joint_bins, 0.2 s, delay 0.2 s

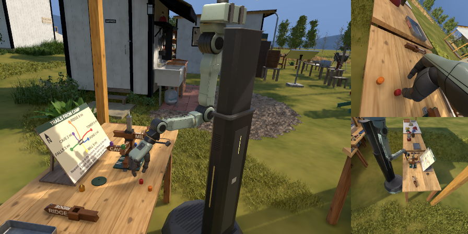R joints -85 -5 99 -1 -56 -7, 112 465 82, 8 1 -100, 0 100 1, 19, tips 20 29 149, 20 83 150, 8 52 90, -13 48 80. Torso joints 760. Base. Camera -721 1032 740, 68 -66 -33, -69 -73 5

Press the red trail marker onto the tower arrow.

128 128 128 128 128 128 42 128 128 128 128 128 128 128 128 128 128 128 128 128 133 128 128
